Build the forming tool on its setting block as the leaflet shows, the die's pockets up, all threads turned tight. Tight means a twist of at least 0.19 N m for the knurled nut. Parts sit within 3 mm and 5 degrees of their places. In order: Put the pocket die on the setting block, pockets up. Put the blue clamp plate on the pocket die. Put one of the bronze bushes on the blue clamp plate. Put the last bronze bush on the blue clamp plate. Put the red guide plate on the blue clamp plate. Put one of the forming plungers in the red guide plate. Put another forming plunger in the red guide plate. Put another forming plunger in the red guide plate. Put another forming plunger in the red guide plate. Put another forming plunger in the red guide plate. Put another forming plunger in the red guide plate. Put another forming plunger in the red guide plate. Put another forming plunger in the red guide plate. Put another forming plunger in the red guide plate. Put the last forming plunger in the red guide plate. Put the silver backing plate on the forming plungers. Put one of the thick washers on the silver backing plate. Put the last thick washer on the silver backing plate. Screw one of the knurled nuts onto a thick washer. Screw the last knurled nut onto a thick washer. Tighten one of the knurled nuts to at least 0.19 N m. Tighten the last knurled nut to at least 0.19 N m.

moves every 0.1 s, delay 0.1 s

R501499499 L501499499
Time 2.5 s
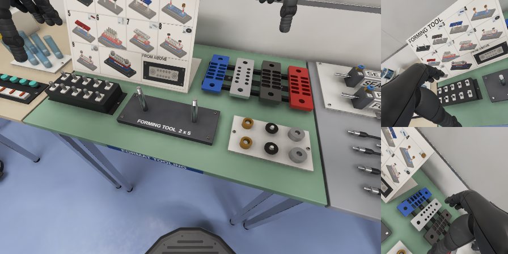C555 R539533338500600500500500600096t515488623i521606624m504606625r487607622l472604602e605518284 L436539327500600500500500400096t515512623i521394624m504394625r487393622l472396602e378529265

hold
Ri501500500r500489501l500498501
Ri502500500m501500500r500458494l502476507
Rm502500500r502436467l506446496
Rm502500500r503448447l507438468
Ri501500500r502475456l504461454
Rl502488462
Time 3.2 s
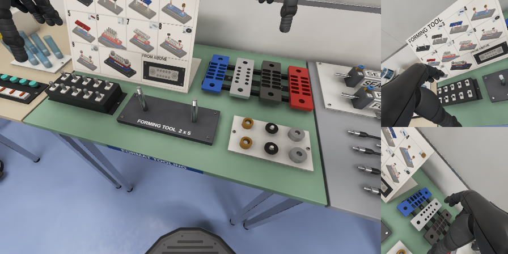C555 R539533338500600500500500600096t515488623i523606624m506606625r490540581l478542588e605518284 L436539327500600500500500400096t515512623i521394624m504394625r487393622l472396602e378529265

hold
Rr500501495l501501494
Rr500500498l500500498
Rr500500498 Li501500500r500511501l500502501
Rr500500498 Li502500500m501500500r500542494l502524507
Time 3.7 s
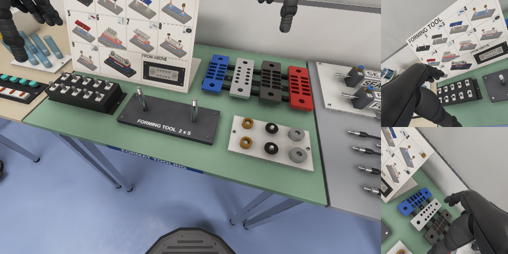C555 R539533338500600500500500600096t515488623i524605624m506606625r490539568l479539560e605518284 L436539327500600500500500400096t515512623i521394624m504394625r487393622l472396602e378529265

Rr500500498 Lm502500500r502564467l506554496
Rr500501499 Li502500500r503552448l507562468
Rr500501499 Lr502524453l504539454
Ll502512462
hold
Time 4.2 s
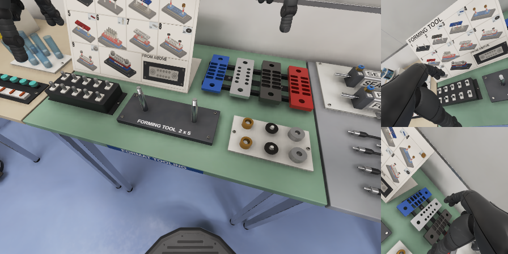C555 R539533338500600500500500600096t515488623i524605624m506606625r490540566l478539560e605518284 L436539327500600500500500400096t515512623i524395624m506394625r490460571l478462570e378529265

Lr500500498
R500499499 Lr500500498l500500498
R498500498499500502500
R494502498498500504500
R490505497497499507500e501502500
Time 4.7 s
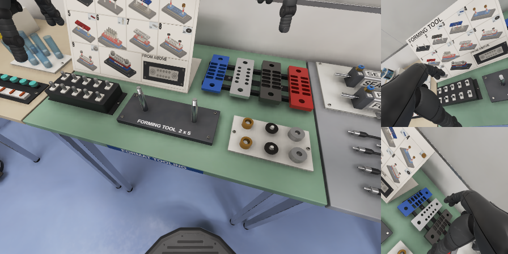C555 R538534337498600498500502600096t515488623i524605624m506606625r490540566l478539560e605519284 L436539327500600500500500400096t515512623i524395624m506394625r490460566l478461560e378529266

R486506497496499510500e500500500
R483507495494500513500e502503500
R478508494492501516500e501503501
R474510492489501519500e502505501
R470508491487502522500e502505501
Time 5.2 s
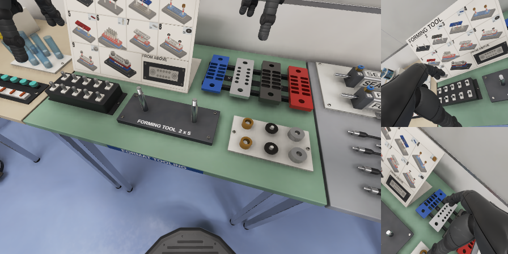C555 R528538335476596488499512599096t515488623i524605624m506606625r490540566l478539560e606520284 L436539327500600500500500400096t515512623i524395624m506394625r490460566l478461560e378529266

R468505490485503526500e503507501 L500499499
R466501489482505528500e503507501
R465497489479507531500e504507500
R464492490476510533500e502506501
R466487493473512535500e503508501
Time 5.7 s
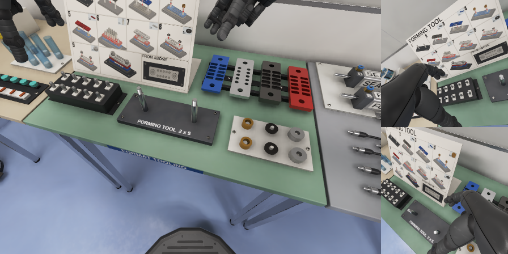C555 R510537330434568466495541591096t515488623i524605624m506606625r490540566l478539560e607523284 L436539327500600500500500400096t515512623i524395624m506394625r490460566l478461560e378529265

R469480496469514536500e503508501
R474474502466516537500e504510501
R479469508462518538500e504510500
R486465516459519539500e504510501
R494465523457519538500e504509501
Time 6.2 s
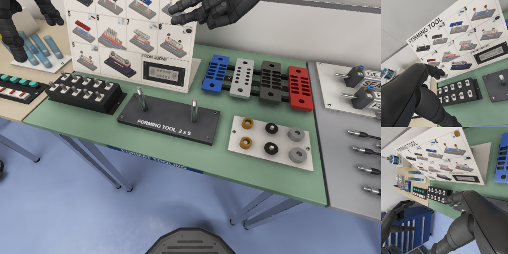C555 R496523332405496471479578559096t515488623i524605624m506606625r490540566l478539560e608527285 L436539327500600500500500400096t515512623i524395624m506394625r490460566l478461560e378529265

R502465530455520538500e504508500
R509470536453520537500e504508500
R516472541453520537500e502507501
R522479542453519536500e503507500
R527485543452518535500e503504499
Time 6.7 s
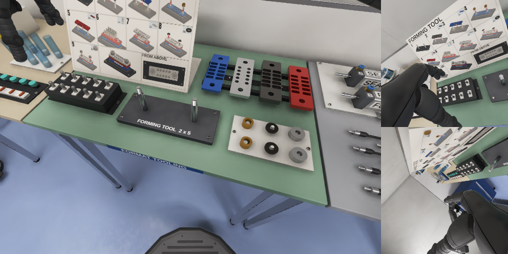C555 R502506352427439529438578508096t515488623i524605624m506606625r490540566l478539560e610530284 L436539327500600500500500400096t515512623i524395624m506394625r490460566l478461560e378529265

R530493542452517535500e502505500
R532501542453518534500e502504500
R534510539454518532500
R535517535454518530500
R534523529455517528500e501500499
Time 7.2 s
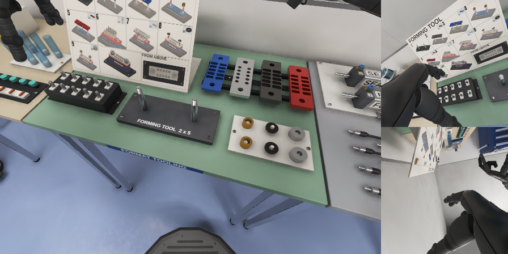C555 R519509374476459588405530488096t515488623i524605624m506606625r490540566l478539560e611530284 L436539326500600500500500400096t515512623i524395624m506394625r490460566l478461560e378529265

R531529521456517526500
R527535513456516524500e502502499
R523539505456516522500e501502500
R519539497457514520500
R514538487458513517500
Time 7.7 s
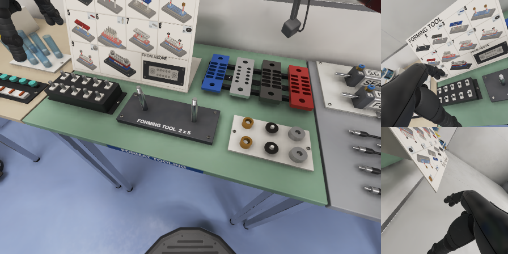C555 R532528381505527596401488509096t515488623i524605624m506606625r490540566l478539560e612530283 L436539326500600500500500400096t515512623i524395624m506394625r490460566l478461560e378529265

R511538479459511515500
R508536473460509512500
R507533470462507510500
R508529468463506508500
R511525467465505506500
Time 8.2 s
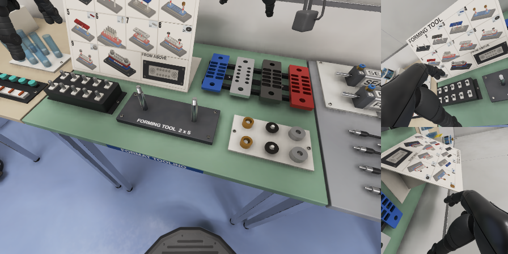C555 R537548368507580559408483534096t515488623i524605624m506606625r490540566l478539560e613530282 L436538326500600500500500400096t515512623i524395624m506394625r490460566l478461560e378529265

R515520468468503504500
R520515470471500502500
R526512475474498501500
R532509480478496501500e505503496
R537508485482495501500e506502495
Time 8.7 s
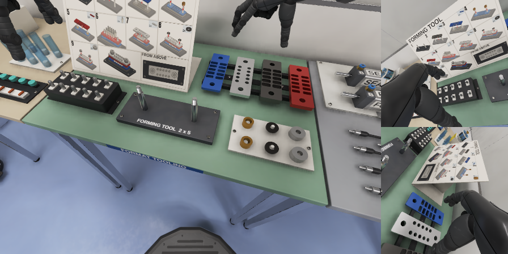C555 R547556353504598517408496539096t515488623i524605624m506606625r490540566l478539560e615532281 L436539326500600500500500400096t515512623i524395624m506394625r490460566l478461560e378529265

R539505490487494501500
R536504493491494501500
R531502496494495501500
R525502496495496501500
R519502497497496500500
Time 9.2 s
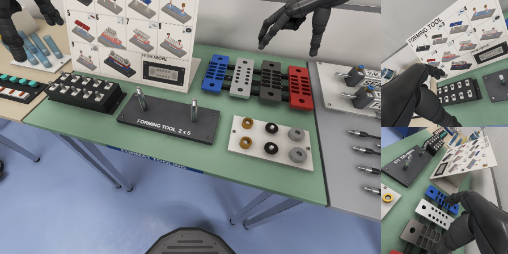C555 R562559350501600502405500531096t515488623i524605624m506606625r490540566l478539560e617534278 L436539327500600500500500400096t515512623i524395624m506394625r490460566l478461560e377529265

R513500497498497500500e501498498
R508499498
hold
R501500499500500500500
hold
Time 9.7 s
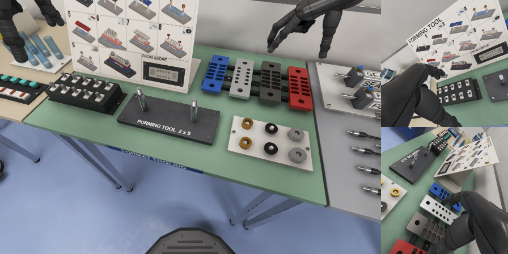C555 R566560349500600500404500528096t515488623i524605624m506606625r490540566l478539560e618534278 L436539327500600500500500400096t515512623i524395624m506394625r490460566l478461560e377529265

hold
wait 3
R500497498
hold
hold
hold
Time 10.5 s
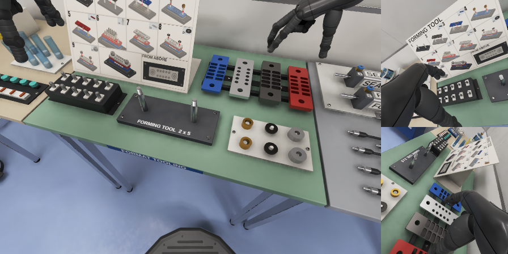C555 R566559349500600500404500528096t515488623i524605624m506606625r490540566l478539560e618534278 L436539327500600500500500400096t515512623i524395624m506394625r490460566l478461560e377529265

R499508505499500499500t500502501i500495501m500498500 L492500504501503500500t500498501i500505501m500502500
R499518511499500497500t500507501i500489501m500492500 L484501509501506500500t500493501i500511501m500508500
R498530519498500496500t500511501i500487501m500488500 L473505516501510499500t500489501i500514501m500512500
R497534522499500495500t500512501i500495500m500488500 L468510519502512499500t500488501i500512500m500512500
R498538522499500494500t500505500i500496500m500495500 L464516521502514499500t500488500i500511500m500512500
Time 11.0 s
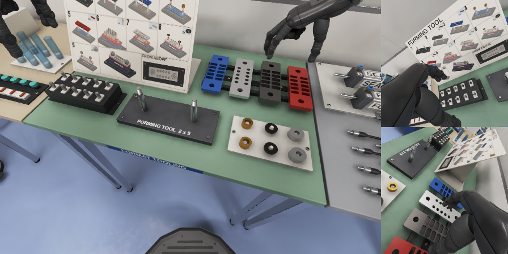C555 R566569355505600498404505528081t515498624i524593626m506595625r490540566l478539560e614537283 L428541332501600501489501401080t515502624i524409626m506405625r490460566l478461560e374534262

R498537517499500494500t500502500i500501500m501500500e486508515 L465519520502515500500t500488500i500511500m500512500
R499534511499500495500t500508501i500495500m500497500r500500499l501500499 L466522519502515500500t500488500i500511500m500512500
R500530507499500496500t500503500i500499500m500498500r501500500l501500500 L468525519503515500500t500488500i500511500m500512500
R500524503t500507500i500497500m500496500r500500499l500500499 L470527518503515499500t500489500i500512500m500512500
R500519501t500515499i500493500m500492499r500500497l500500498 L472527517503514500500t500490500i500513500m500512500
